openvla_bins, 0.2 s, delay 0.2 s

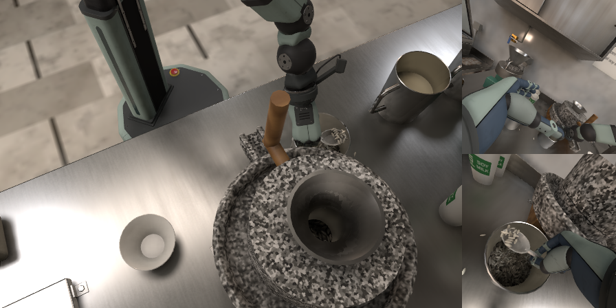R 172 -31 762, 20 34 92, 7 93 -36, 0, tips 14 37 103, 15 45 106, 5 38 53, -8 28 53. L 283 -521 628, -48 84 -26, -88 -43 21, 81, tips 13 10 103, 18 -89 104, 3 -89 105, -11 -90 102. Camera 768, -1 -42 -91

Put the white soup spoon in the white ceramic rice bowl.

127 128 128 128 128 128 2 128 128 128 128 128 128 128 128 128 128 128 128 128 128 128 128 128 128 255 128 128 128 128 128 128 128 128 128 128 128 128
